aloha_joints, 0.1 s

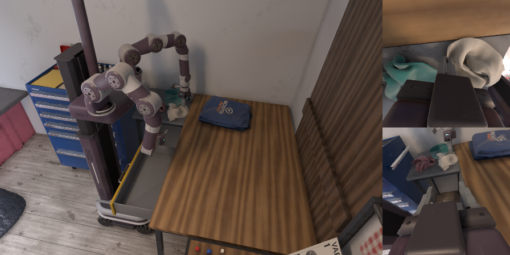R joints 8 58 61 74 -94 -71 -13, 287 -7 934, -1 95 -30, 100 1 -1, 61. L joints 44 75 6 93 13 9 -73, 330 439 838, -1 -6 -100, -27 -96 6, 3. Torso joints 873. Base. Camera 640 -1046 1865, -13 76 -64, 98 19 3
[0.769, 1.307, 0.106, 1.626, 0.227, 0.158, -1.272, 0.03, 0.140, 1.010, 1.063, 1.299, -1.642, -1.239, -0.233, 0.65, 0.873, 0.000, 0.000, 0.000]

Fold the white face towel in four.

[0.770, 1.162, 0.144, 1.732, 0.306, 0.170, -1.414, 0.01, 0.141, 1.010, 1.064, 1.299, -1.642, -1.238, -0.234, 0.65, 0.873, 0.000, 0.000, 0.000]
